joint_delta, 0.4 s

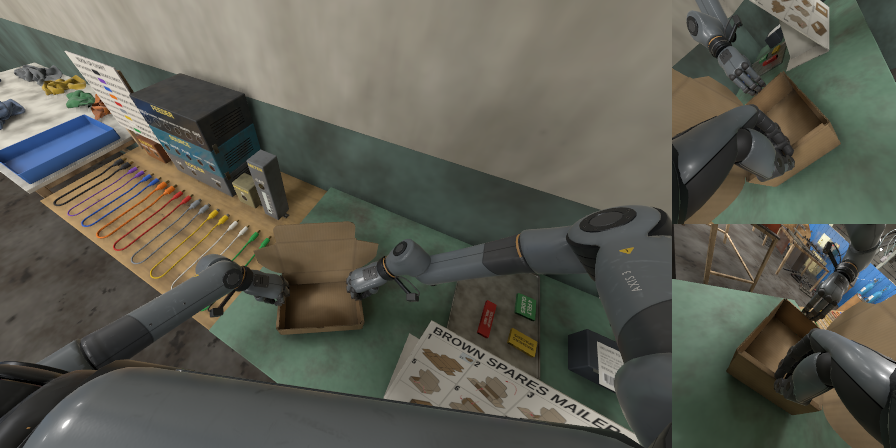R joints 68 42 -122 87 -17 18 66, 400 -35 873, 0 1 -100, -19 98 1, 0, tips 17 39 123, 24 51 121, 6 52 122, -14 58 121. L joints -11 53 -28 114 71 -51 -60, 353 220 871, 3 0 -100, -19 98 -1, 0, tips 17 -37 123, 24 -51 122, 6 -53 121, -14 -57 120. Torso joints 843. Base. Camera 117 8 1591, 60 7 -79, 12 -99 0

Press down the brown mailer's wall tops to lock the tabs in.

R484485499469503508491509t500497501i501512505m500510504r500500500 L513489488472501497492510t500500500i501486505m500490506r500499500 T497 B500500500
